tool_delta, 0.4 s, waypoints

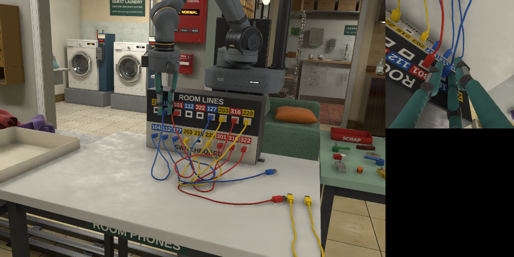R -87 240 1116, 0 99 12, -48 11 -87, 26. Base. Camera 396, 1 26 97, 100 -5 0

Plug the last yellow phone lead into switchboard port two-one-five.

R514518477499500500500 B500500500
